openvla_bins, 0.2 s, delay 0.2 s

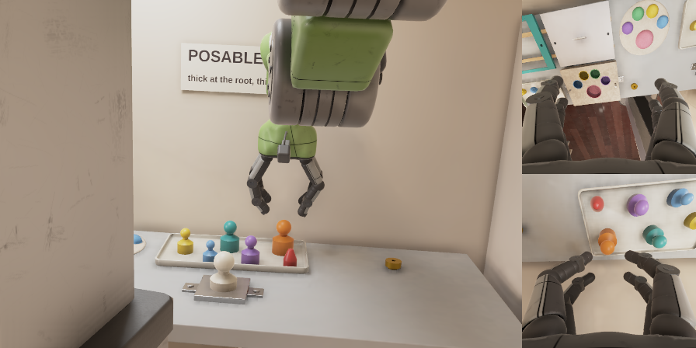R 39 47 899, -3 90 44, -100 -6 7, 46, tips 18 -31 147, 18 31 147, -18 31 147, -18 -31 147. L -389 -68 788, -4 97 22, 97 10 -24, 126, tips 18 74 147, 18 -74 147, -18 -74 147, -18 74 147. Base. Camera 1115, 4 -97 -23

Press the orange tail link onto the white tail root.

128 139 131 128 128 128 71 128 132 128 128 123 128 128 123 128 128 133 128 128 128 128 128 128 128 255 128 128 128 128 128 128 128 128 128 128 128 128 128 128 128
